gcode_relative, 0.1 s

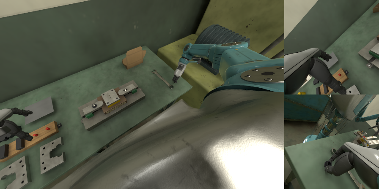R 340 -513 866, -1 0 -100, -32 95 0, 6, tips 15 31 124, 15 61 126, 6 43 71. L 424 294 1051, 0 0 -100, -100 0 0, 96, tips 15 12 123, 21 -106 124, 4 -106 125. Base. Head -34 59. Camera 96 -37 1441, 42 -28 -86, -55 -83 0

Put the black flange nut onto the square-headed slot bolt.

T1 G91 G1 X0.0 Y0.0 Z0.0 A0.0 B0.0 C0.0 S0.0
T1 M100 (thumb) -0.2 1.7 0.0
T1 M100 (index) 0.9 -1.0 0.4
